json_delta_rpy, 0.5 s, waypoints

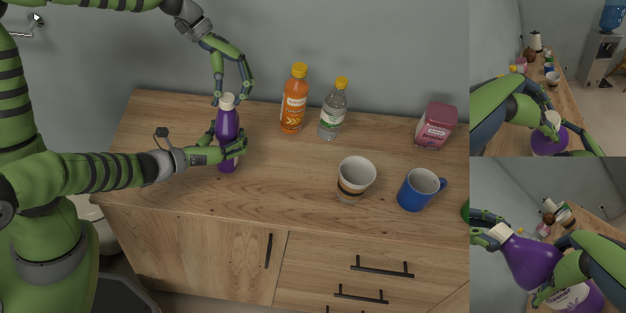R 441 508 126, 27 93 -26, 96 -28 0, 62, tips 16 3 148, 23 79 144, 6 81 144. L 445 503 245, 9 -51 -86, -99 -16 -1, 35, tips 14 -16 149, 24 -65 144, 6 -66 144. Camera 568 -173 966, -9 58 -81, 99 15 0

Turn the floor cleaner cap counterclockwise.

{"right": {"position": {"x": -0.6, "y": -0.1, "z": 0.0}, "rotation": {"roll": 0.1, "pitch": 0.0, "yaw": 0.1}, "grip": 0.40, "thumb": {"thumb_x": 2.6, "thumb_y": 40.7, "thumb_z": -0.4}, "index": {"index_x": -3.1, "index_y": -35.7, "index_z": -12.3}, "middle": {"middle_x": -0.4, "middle_y": -20.0, "middle_z": -5.3}}, "left": {"position": {"x": -1.3, "y": -0.3, "z": -7.3}, "rotation": {"roll": -0.1, "pitch": 0.5, "yaw": -0.3}, "grip": 0.18, "thumb": {"thumb_x": 4.7, "thumb_y": -51.0, "thumb_z": -7.1}, "index": {"index_x": -5.1, "index_y": 35.6, "index_z": -17.0}, "middle": {"middle_x": -0.1, "middle_y": 20.8, "middle_z": -8.7}}}
